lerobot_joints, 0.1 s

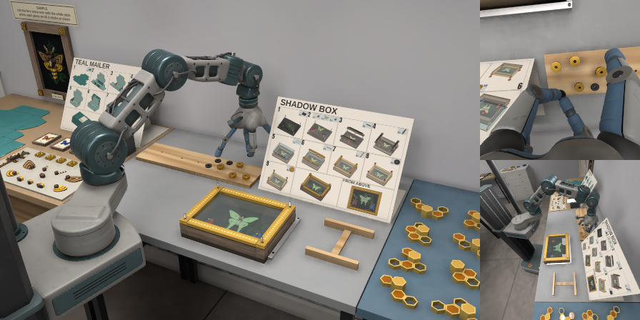R joints -38 46 47 66 0 67 -63, 682 38 97, 0 0 -100, 57 82 0, 2, tips 0 -10 156, 107 0 150, 0 11 156, -107 0 151. Torso joints 575. Base. Camera -344 -940 846, 62 62 -48, 69 -72 -4
{"j1.pos": -38.2, "j2.pos": 45.6, "j3.pos": 47.3, "j4.pos": 65.8, "j5.pos": 0.3, "j6.pos": 66.7, "j7.pos": -63.0, "grip.pos": 2, "thumb_x.pos": 0.0, "thumb_y.pos": -10.0, "thumb_z.pos": 156.4, "index_x.pos": 106.8, "index_y.pos": 0.0, "index_z.pos": 150.3, "middle_x.pos": 0.0, "middle_y.pos": 11.4, "middle_z.pos": 156.3, "ring_x.pos": -107.0, "ring_y.pos": 0.0, "ring_z.pos": 151.4, "t1.pos": 575.1, "forward.pos": 0.0, "left.pos": 0.0, "turn_left.pos": 0.0}

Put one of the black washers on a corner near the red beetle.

{"j1.pos": -46.5, "j2.pos": 52.6, "j3.pos": 40.0, "j4.pos": 72.9, "j5.pos": 0.4, "j6.pos": 67.2, "j7.pos": -61.8, "grip.pos": 0, "thumb_x.pos": 0.0, "thumb_y.pos": -2.1, "thumb_z.pos": 152.3, "index_x.pos": 101.8, "index_y.pos": 0.0, "index_z.pos": 153.3, "middle_x.pos": 0.0, "middle_y.pos": -1.8, "middle_z.pos": 148.9, "ring_x.pos": -105.2, "ring_y.pos": 0.0, "ring_z.pos": 151.9, "t1.pos": 575.5, "forward.pos": 0.0, "left.pos": 0.0, "turn_left.pos": 0.0}
